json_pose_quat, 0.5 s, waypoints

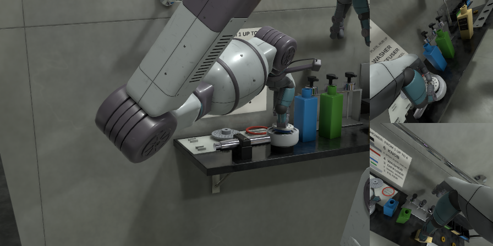R 528 -278 272, 0 0 -100, 100 0 0, 119, tips 21 -14 152, 30 130 154, 6 130 155. L 486 -45 65, 0 0 -100, -83 56 0, 2, tips 24 -42 133, 27 -75 135, 9 -54 93. Camera -813 755 532, 89 -36 -29, -38 -92 -2
{"right": {"position": [0.528, -0.278, 0.272], "rotation": [0.000, 0.707, 0.707, 0.000], "gripper": 0.119, "thumb": [0.021, -0.014, 0.152], "index": [0.030, 0.130, 0.154], "middle": [0.006, 0.130, 0.155]}, "left": {"position": [0.486, -0.045, 0.065], "rotation": [0.002, -0.471, 0.882, -0.001], "gripper": 0.002, "thumb": [0.024, -0.042, 0.133], "index": [0.027, -0.075, 0.135], "middle": [0.009, -0.054, 0.093]}}

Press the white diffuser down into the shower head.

{"left": {"position": [0.486, -0.046, 0.046], "gripper": 0.003, "thumb": [0.024, -0.041, 0.133], "index": [0.027, -0.076, 0.135]}}
